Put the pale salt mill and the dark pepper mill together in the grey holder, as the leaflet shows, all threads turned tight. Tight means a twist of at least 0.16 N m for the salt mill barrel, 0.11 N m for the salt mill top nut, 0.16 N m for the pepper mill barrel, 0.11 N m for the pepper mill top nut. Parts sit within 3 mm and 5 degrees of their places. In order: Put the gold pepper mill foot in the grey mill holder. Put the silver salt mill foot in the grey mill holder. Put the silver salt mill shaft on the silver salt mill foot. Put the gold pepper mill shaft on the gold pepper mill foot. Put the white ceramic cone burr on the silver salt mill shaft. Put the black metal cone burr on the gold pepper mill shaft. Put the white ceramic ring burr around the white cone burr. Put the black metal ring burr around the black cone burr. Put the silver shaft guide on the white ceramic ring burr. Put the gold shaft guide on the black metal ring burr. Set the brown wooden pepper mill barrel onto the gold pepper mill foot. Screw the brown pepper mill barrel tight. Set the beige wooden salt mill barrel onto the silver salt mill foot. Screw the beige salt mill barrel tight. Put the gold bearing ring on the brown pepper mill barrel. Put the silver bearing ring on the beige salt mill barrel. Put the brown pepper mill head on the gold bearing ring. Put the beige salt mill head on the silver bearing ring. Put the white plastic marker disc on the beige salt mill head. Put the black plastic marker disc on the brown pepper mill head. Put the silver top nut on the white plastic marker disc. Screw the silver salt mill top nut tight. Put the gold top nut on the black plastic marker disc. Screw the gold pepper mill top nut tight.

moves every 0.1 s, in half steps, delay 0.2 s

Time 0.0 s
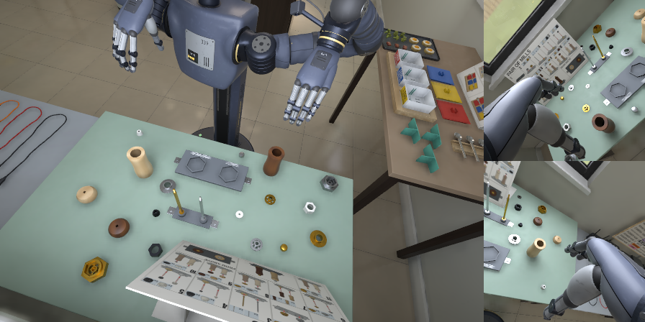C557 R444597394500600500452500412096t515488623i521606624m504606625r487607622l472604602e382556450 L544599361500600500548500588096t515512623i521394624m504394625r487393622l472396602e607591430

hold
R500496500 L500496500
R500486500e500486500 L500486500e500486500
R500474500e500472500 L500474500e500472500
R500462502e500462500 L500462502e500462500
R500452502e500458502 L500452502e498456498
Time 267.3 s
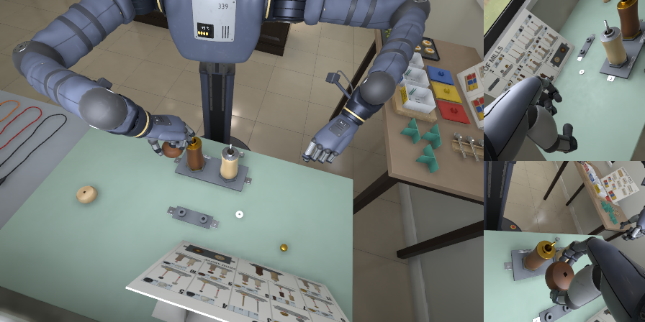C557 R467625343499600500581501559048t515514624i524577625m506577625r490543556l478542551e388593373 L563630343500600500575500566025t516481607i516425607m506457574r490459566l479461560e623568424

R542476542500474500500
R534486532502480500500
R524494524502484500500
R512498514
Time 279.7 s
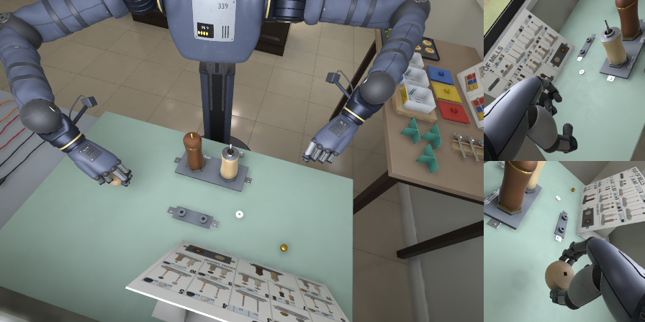C557 R426650332499600499591500459048t516515624i524578625m506578625r490543556l478542551e359595406 L563630343500600500575500566025t516481607i516425607m506457574r490459566l479461560e623568424

R598452517500478500500e533496446
R598452517500478500500
R598454515500478500500
R600456517500478498500
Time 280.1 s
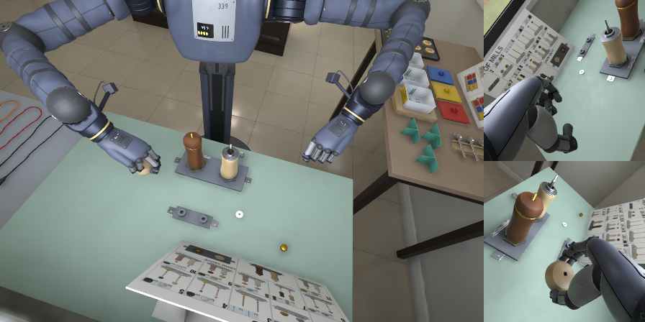C557 R447639335500600500597500474048t516515624i524578625m506578625r490543556l478542551e365595395 L563630343500600500575500566025t516481607i516425607m506457574r490459566l479461560e623568424

R600456517500478498500
R600456517500480500500
R600458517500480500500e571484439
R600460517500478500500e577480441
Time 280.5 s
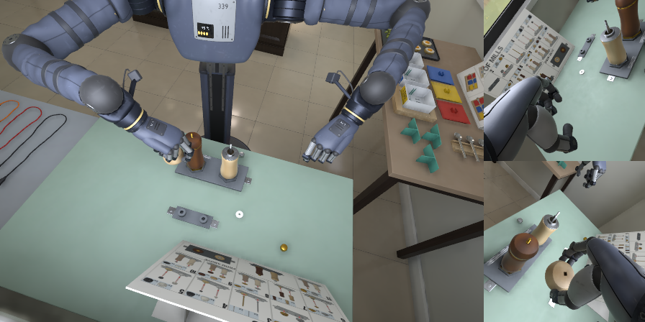C557 R465631338500600500599500488048t516515624i524578625m506578625r490543556l478542551e376595382 L563630343500600500575500566025t516481607i516425607m506457574r490459566l479461560e623568424

R598462517500478500500e579484447
R594468517500480498500e578488455
R582476515500484498500
R570482511500486500500
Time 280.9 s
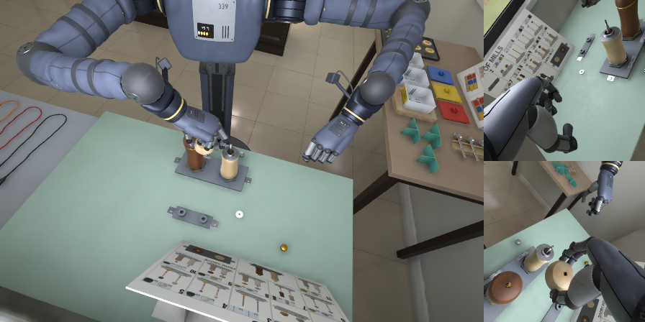C557 R489621343500600500600500506048t516515624i524578625m506578625r490543556l478542551e392591370 L563630343500600500575500566025t516481607i516425607m506457574r490459566l479461560e623568424

R554490509500490500500
R538496506500492498500
R520498504
hold
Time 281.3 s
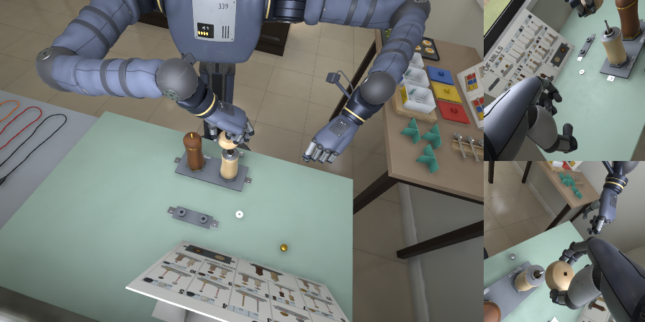C557 R503618345500600500599500515048t516515624i524578625m506578625r490543556l478542551e406589363 L563630343500600500575500566025t516481607i516425607m506457574r490459566l479461560e623568424

R500500500498500500500
R498500500
R500500502
R498506512
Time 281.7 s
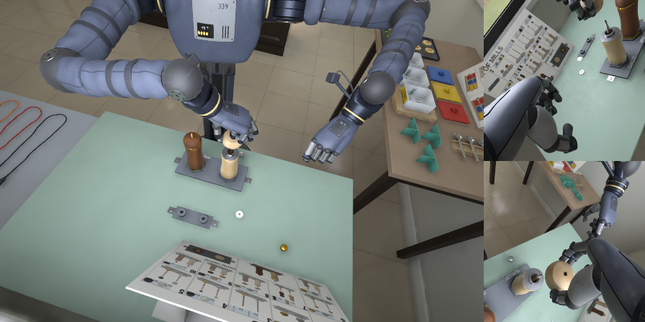C557 R505618345500600499599500516048t516515624i524578625m506578625r490543556l478542551e409590363 L563630343500600500575500566025t516481607i516425607m506457574r490459566l479461560e623568424

R496516522500502500500
R494526524498504500500
R496532518498504500500
R498530512
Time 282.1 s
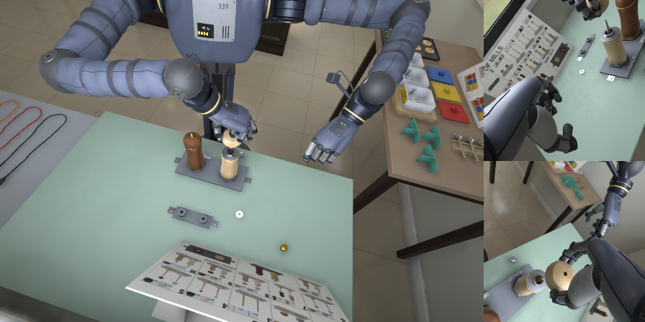C557 R504621348500600499599500515048t516515624i524578625m506578625r490543556l478542551e407591363 L563630343500600500575500566025t516481607i516425607m506457574r490459566l479461560e623568424

R500526504500502502500
R500524500
R500524500
R498524500
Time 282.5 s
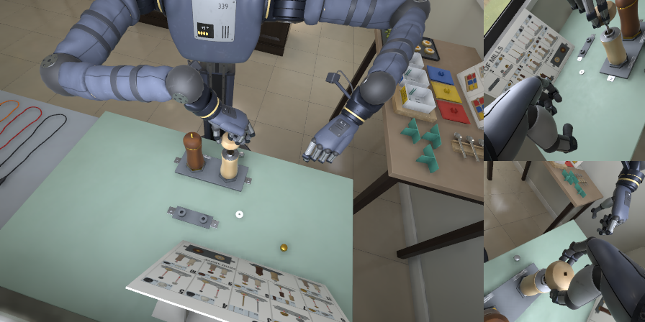C557 R504626350500600498599501514048t516515624i524578625m506578625r490543556l478542551e406594365 L563630343500600500575500566025t516481607i516425607m506457574r490459566l479461560e623568424

R498524500
R500520500
R500516500e496502502
R500512500
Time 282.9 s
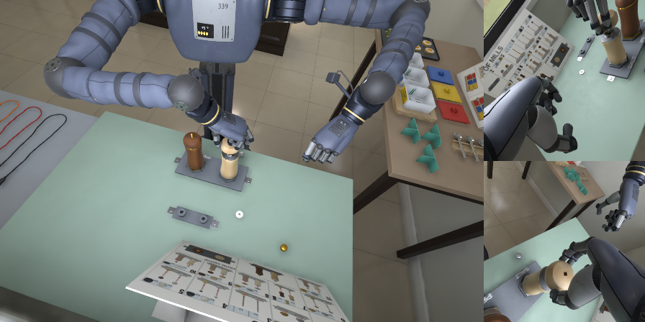C557 R504632350499600498599501513048t516515624i524578625m506578625r490543556l478542551e405596365 L563630343500600500575500566025t516481607i516425607m506457574r490459566l479461560e623568424

R500508500
R500506502
R500506502
hold
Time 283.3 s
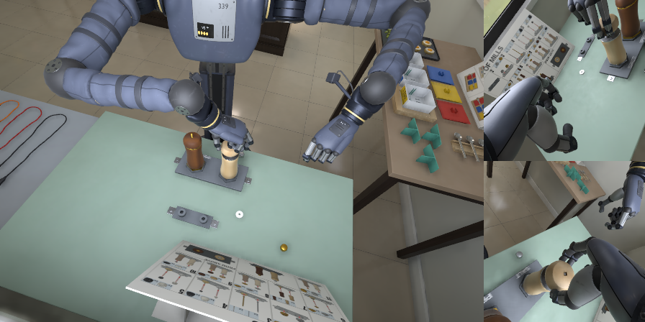C557 R504634350499600498599501513048t516515624i524578625m506578625r490543556l478542551e405597366 L563630343500600500575500566025t516481607i516425607m506457574r490459566l479461560e623568424

hold
hold
R500502500
R500506500
R500508500
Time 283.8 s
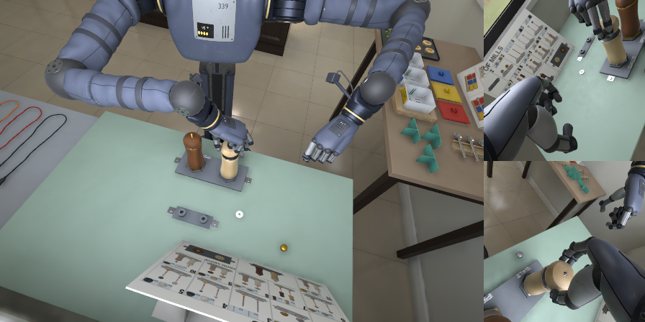C557 R504635350499600498599501513048t516515624i524578625m506578625r490543556l478542551e405598366 L563630343500600500575500566025t516481607i516425607m506457574r490459566l479461560e623568424

R500508500
R500508500
R500508500
R500510500
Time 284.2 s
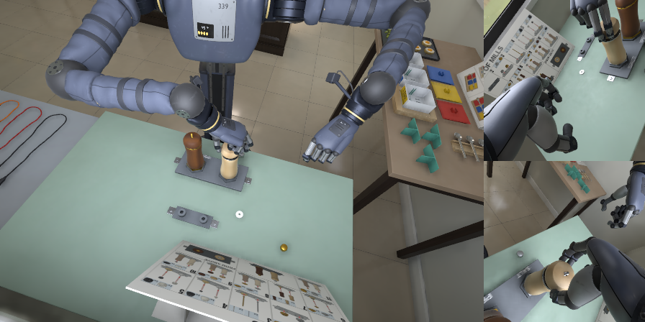C557 R504637350499600498599501513048t516515624i524578625m506577625r490543556l478542551e405598366 L563630343500600500575500566025t516481607i516425607m506457574r490459566l479461560e623568424

R500512500
hold
hold
R498502500
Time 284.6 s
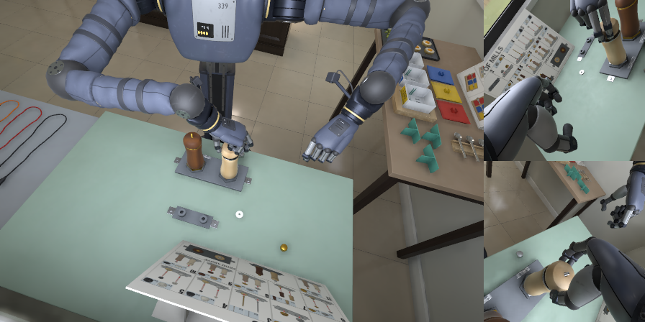C557 R504637350500600498599500513048t516514624i524577625m506577625r490543556l478542551e405599366 L563629343500600500575500566025t516481607i516425607m506457574r490459566l479461560e623568424

R498494500
R500494500
hold
R500500500
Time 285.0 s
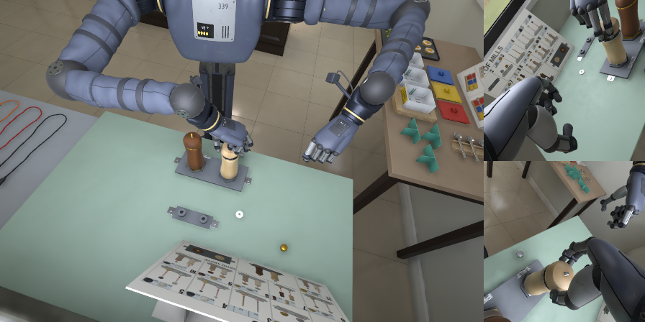C557 R504636350499600498599501513048t516514624i524577625m506577625r490543556l478542551e405599366 L563630343500600500575500566025t516481607i516425607m506457574r490459566l479461560e623568424

R500504500
R500506500
R500508500
R500510500
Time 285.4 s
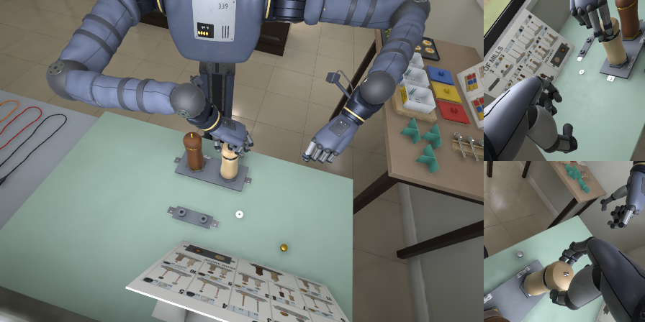C557 R504637350499600498599501513048t516514624i524577625m506577625r490543556l478542551e405599366 L563629343500600500575500566025t516481607i516425607m506457574r490459566l479461560e623568424

R500510500
hold
R498510500
hold
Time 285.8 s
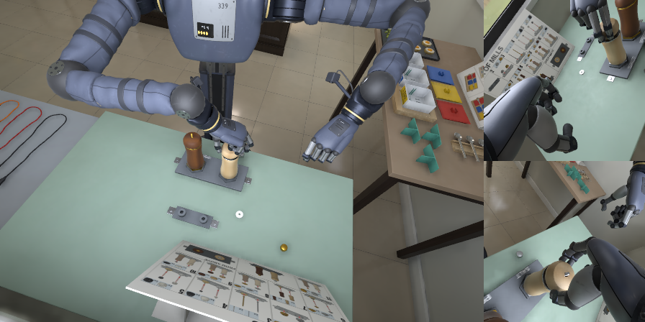C557 R504637350500600498599500513048t516514624i524577625m506577625r490543556l478542551e405599366 L563629343500600500575500566025t516481607i516425607m506457574r490459566l479461560e623568424

hold
R500500500
R498492500
R500492502
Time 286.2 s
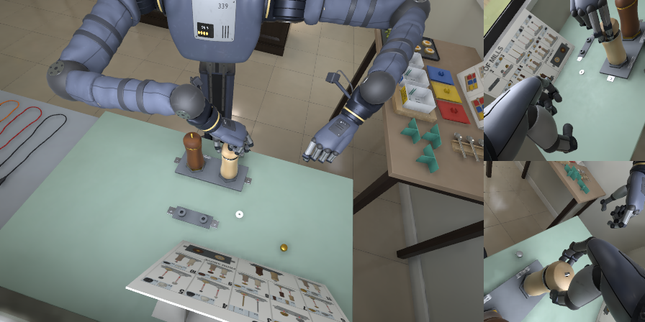C557 R504637350500600498599500513048t516514624i524577625m506577625r490543556l478542551e405599366 L563630343500600500575500566025t516481607i516425607m506457574r490459566l479461560e623568424

R500496502t503522496i497489498m500490498
R500502502
R500506502
R500508500
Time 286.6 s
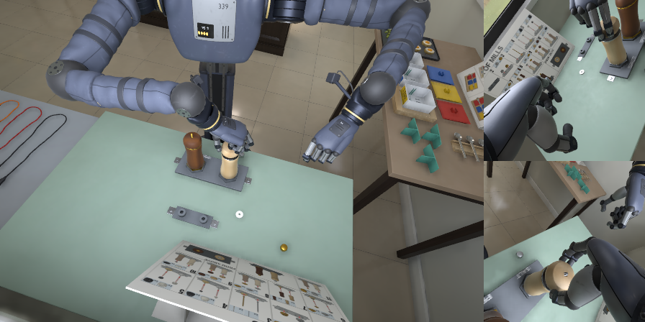C557 R504636350499600498599501513048t517514624i523578625m506577625r490543556l478542551e405598366 L563630343500600500575500566025t516481607i516425607m506457574r490459566l479461560e623568424

R500508500t500522496
R498508500
R498510500
hold
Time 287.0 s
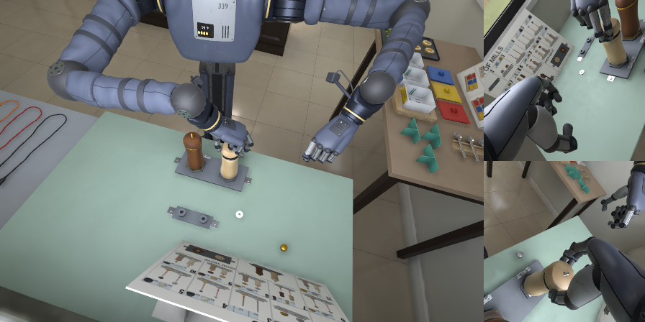C557 R504637350500600498599501513048t518514624i523578625m506577625r490543556l478542551e406599366 L563629343500600500575500566025t516481607i516425607m506457574r490459566l479461560e623568424

Rt499522496m501491498
hold
Rt498522496
Ri500490499
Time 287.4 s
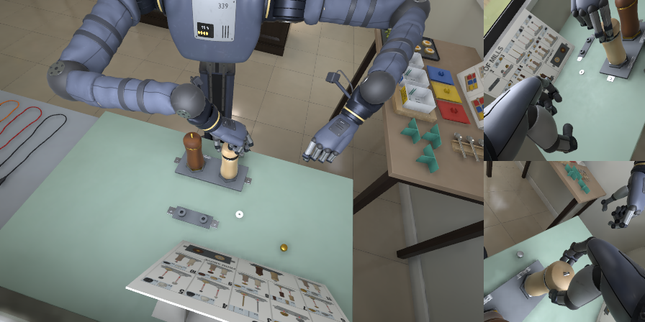C557 R504637350500600498599500513048t517514624i522577625m507577625r490543556l478542551e405599366 L563629343500600500575500566025t516481607i516425607m506457574r490459566l479461560e623568424

R498500498
R498492498
R498490498500500500500
hold
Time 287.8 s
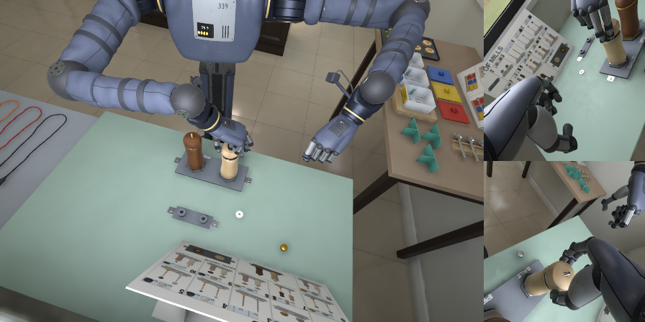C557 R504637350499600498599501513048t515514624i523578625m507577625r490543556l478542551e405599366 L563630343500600500575500566025t516481607i516425607m506457574r490459566l479461560e623568424

R498500500
R498504500
R498508500t502522497m499490498
R500508500
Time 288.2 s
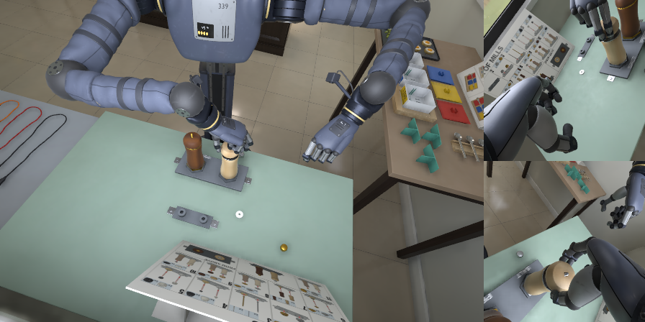C557 R504636350500600498599501513048t514514624i524578625m507578625r490543556l478542551e405599366 L563629343500600500575500566025t516481607i516425607m506457574r490459566l479461560e623568424

R500508500
R500510500
hold
hold
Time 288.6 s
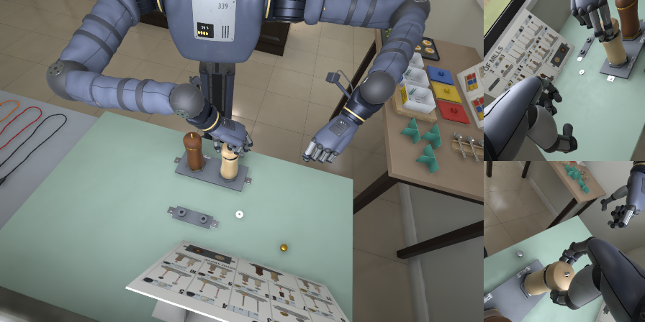C557 R504637350500600498599500513048t515514624i524577625m507578625r490543556l478542551e405599366 L563629343500600500575500566025t516481607i516425607m506457574r490459566l479461560e623568424

R500500500
R498494500
R500494500
hold
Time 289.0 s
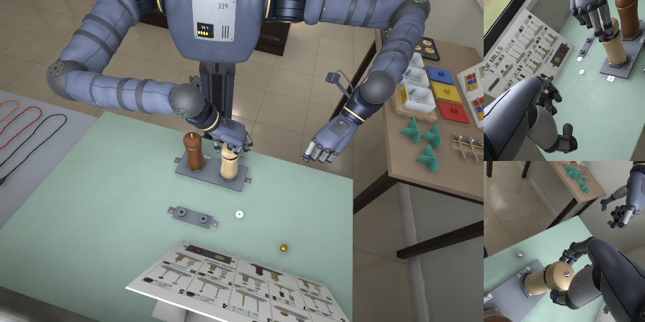C557 R504637350500600498599501513048t515515624i524578625m506578625r490543556l478542551e405599366 L563630343500600500575500566025t516481607i516425607m506457574r490459566l479461560e623568424

R502500502
R500504502
R500508500t503522496m500489497
R500508500
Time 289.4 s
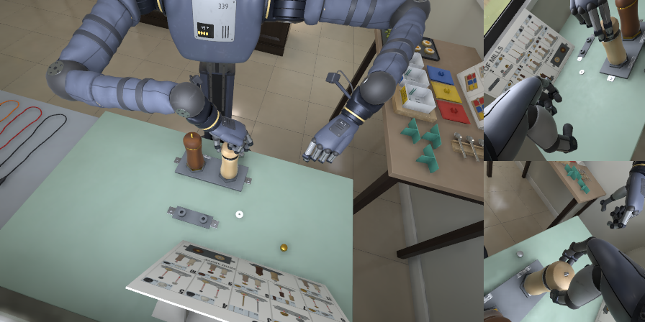C557 R504636350499600498599501513048t515515625i524578625m506578625r490543556l478542551e405599366 L563629343500600500575500566025t516481607i516425607m506457574r490459566l479461560e623568424

R500508500
R500510500
hold
hold
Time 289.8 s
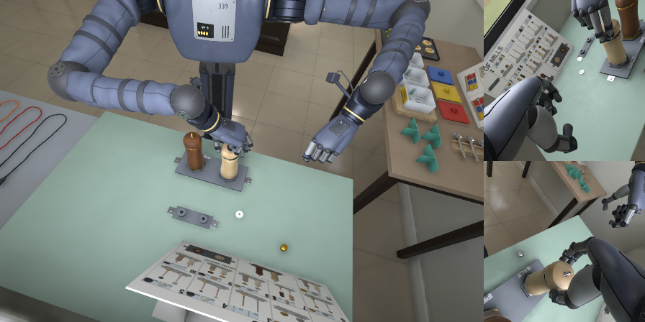C557 R504638350499600498599501513048t517515625i524578625m507577625r490543556l478542551e405600366 L563630343500600500575500566025t516481607i516425607m506457574r490459566l479461560e623568424

hold
Rt500511498i499494499m500495499
Rt501500500i500500501m500499500
Rt500498500i500502500m500502500
Rt500498500i500503500m500503500
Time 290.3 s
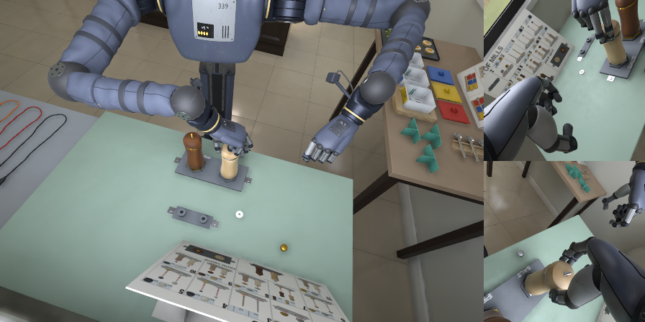C557 R504638350499600498599501513049t517514625i524578625m507578625r490543556l478542551e405600367 L563630343500600500575500566025t516481607i516425607m506457574r490459566l479461560e623568424

Rt500497500i500504500m500504500
Rt499493500i500507500m500507500r500499502l500499501
Ri500507500m500508500r500497503l500499504
Rt498495500r500499505l500499503
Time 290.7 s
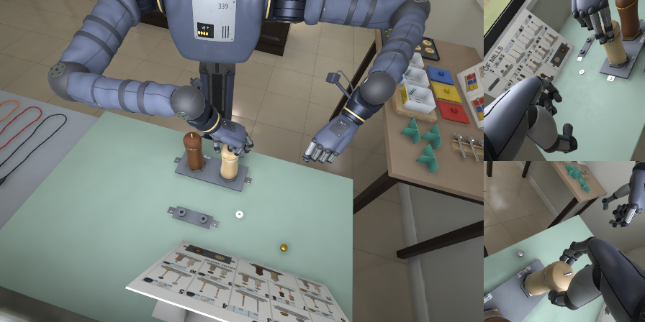C557 R504638350499600498599501513054t517512625i524581626m507581625r490543556l478542551e405600367 L563630343500600500575500566025t516481607i516425607m506457574r490459566l479461560e623568424

R500490500r500499503l501499505
R500480502r500500502l500500503
R500466502r500501504l500500503e498478494
R500458502r500500504l500500502e500472492
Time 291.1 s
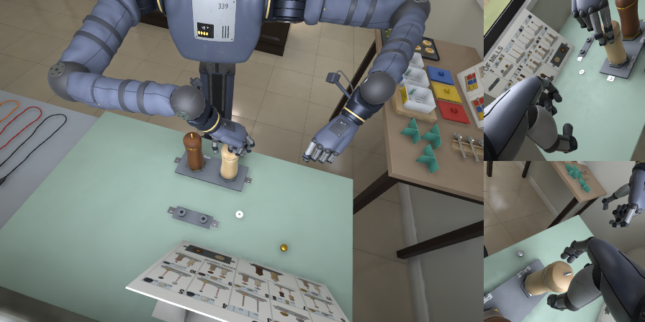C557 R504638350499600498599501513068t516505625i524588626m507588625r490541560l478540555e405600366 L563630343500600500575500566025t516481607i516425607m506457574r490459566l479461560e623568424

R500458500
R500466500
R500480500r500499501l501500501
Rr500499501
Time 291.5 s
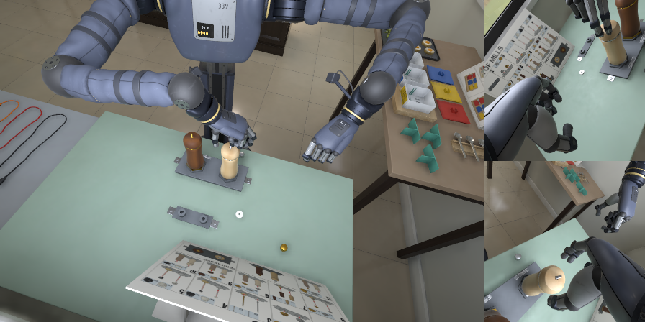C557 R504630350500600498599501513069t515505625i524588626m507588625r490541564l478540558e405595365 L563630343500600500575500566025t516481607i516425607m506457574r490459566l479461560e623568424

Rl501499501
Rr500500501
R496498500 L496500498t500503500i500498500
R480492498500504500500 L482502490502502500500
R460484496500510500500 L464506478
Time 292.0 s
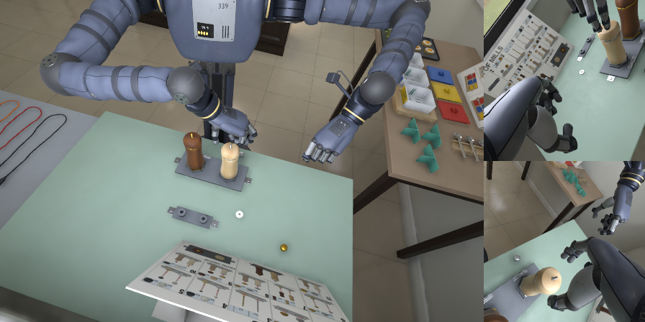C557 R504627350499600498599501513069t515505625i524588626m507588625r490540566l479539559e406594365 L563630343500600500575500566025t516481607i516425607m506457574r490459566l479461560e623568424

R436480493500518500500 L446520465504500500500
R416482491500522500500 L432534457506498502500e469498420
R404486491502524500500 L424548453506500502500e459504410
R398490491502526500500 L424556453506500502500e449504405
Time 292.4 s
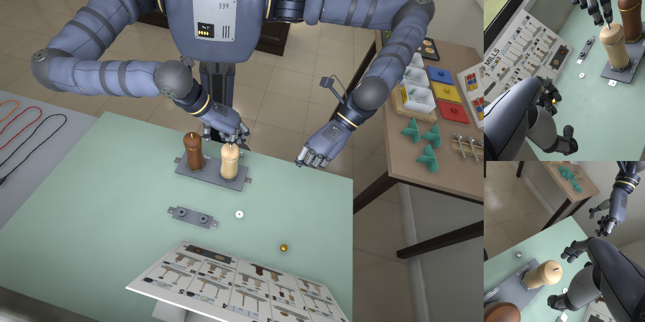C557 R496624350499600498600501506069t515505625i524588626m507588625r490540566l479539560e398592367 L557632338499600502576499565029t516484607i516423607m506457574r490459566l479461560e620565415

R396492489502526500500 L424560453506500502500e443506409
R394496489500526500500e417488567 L426564453506500504500e439518417
R392500491500526500500e423484571 L428568455504498504500
R394500491502528500500 L430568455504498502500
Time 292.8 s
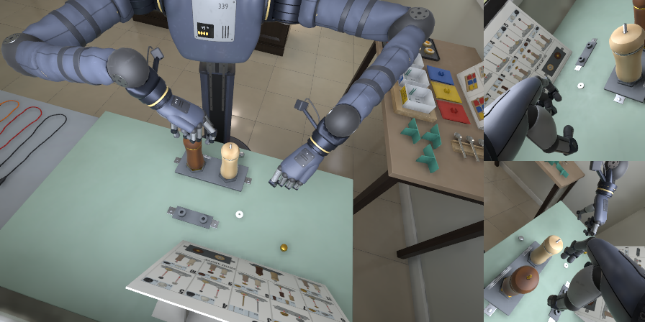C557 R475622347499600499599500487069t515505625i524588626m507588625r490540566l479539560e380591378 L540643328498600507576497565029t516484607i516423607m506457574r490459566l479461560e610566395

R394504491502528500500 L432570459504500502500
R394506489500526500500 L438568461504500504500
R394508489500526500500 L448564469504500502500
R396510489502526500500 L460554478504500502500
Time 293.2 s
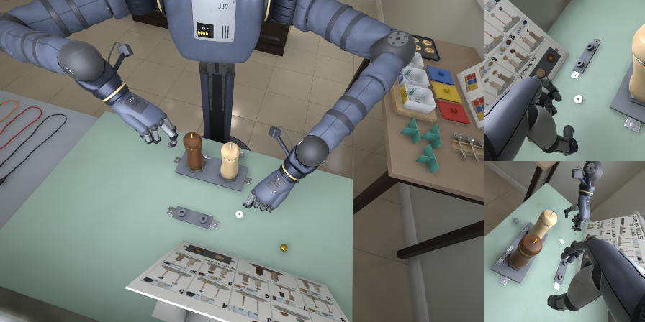C557 R452622345500600499595500468069t515505625i524588626m507588625r490540566l479539560e364588394 L525657319496599512576496565029t516484607i516423607m506457574r490459566l479461560e596574379

R400514491502526500500 L472542484
R406516491500524500500 L482534490500498502500
R420516493500522500500 L492518496
R434518493500518502500 L498506500500500500500
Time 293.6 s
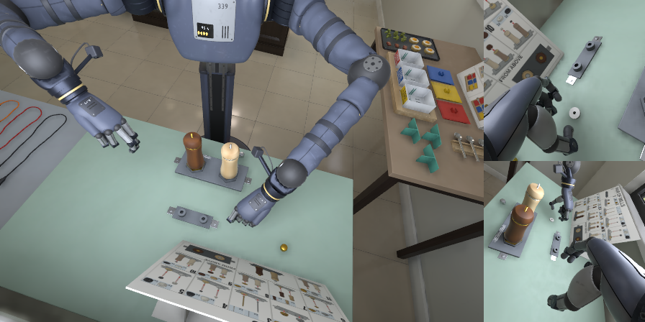C557 R430624342500600500587500450069t515505625i524588626m507588625r490540566l479539560e355585410 L516669314494599515576494565029t516484607i516423607m506457574r490459566l479461560e586584373

R452518495500514502500
R466518498500510500500
R482510498
R494504500
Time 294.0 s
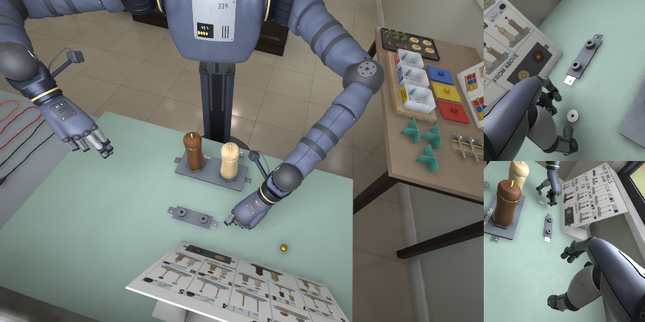C557 R415628341500600500579500438069t515505625i524588626m507588625r490540566l479539560e351583420 L514672313494599515576495565029t516484607i516423607m506457574r490459566l479461560e584586372

hold
hold
hold
hold
L500516502t500495499i500505500e492502496
